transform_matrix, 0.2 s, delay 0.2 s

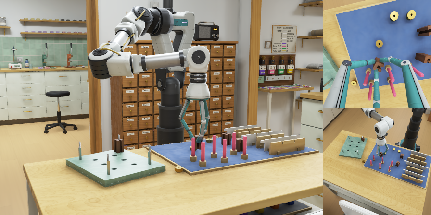R 522 -284 829, 1 0 -100, 77 63 0, 16, tips 0 -13 197, 15 6 199, -14 5 198. Base. Camera 1464 -1134 1145, -80 58 -16, 59 81 0
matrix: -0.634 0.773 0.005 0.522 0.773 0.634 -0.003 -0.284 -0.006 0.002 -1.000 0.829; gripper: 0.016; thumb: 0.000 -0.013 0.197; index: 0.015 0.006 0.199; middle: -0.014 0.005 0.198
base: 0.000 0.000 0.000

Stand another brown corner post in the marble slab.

matrix: -0.634 0.774 -0.002 0.521 0.774 0.634 0.002 -0.285 0.002 0.000 -1.000 0.854; gripper: 0.002; thumb: 0.000 -0.009 0.196; index: 0.000 0.000 0.194; middle: -0.002 0.001 0.194
